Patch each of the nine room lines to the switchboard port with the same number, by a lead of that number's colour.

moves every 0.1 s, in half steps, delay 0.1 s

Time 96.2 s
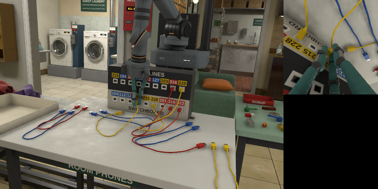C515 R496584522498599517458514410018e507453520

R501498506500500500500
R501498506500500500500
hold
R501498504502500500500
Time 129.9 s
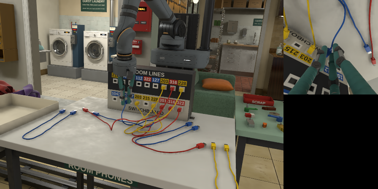C515 R484583519503598520451519415019e497456519

hold
hold
hold
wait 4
R501500504
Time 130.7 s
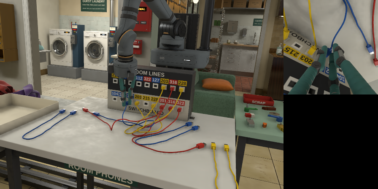C515 R484584519503598520451519415019e497456519

R502500509
R502500511
R502500511
R504500511
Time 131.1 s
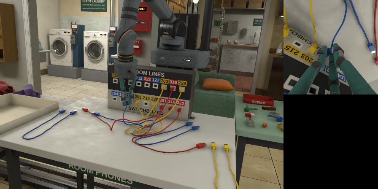C515 R485584521503598520451519415019e497456520

R506500512500498500500
R506500510500496500500
R506500512
R507500516502498498500
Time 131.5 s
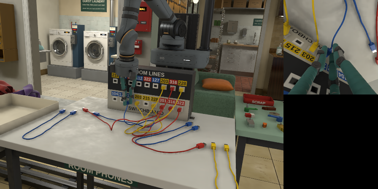C515 R485584522502598519453518414018e497455521

R510500521
R509500525
R509500523
R511500525
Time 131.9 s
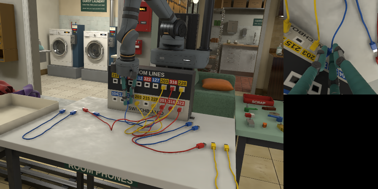C515 R486584524502598518454517413018e497454522

R512500529
R512500527
R512500527
R512500529
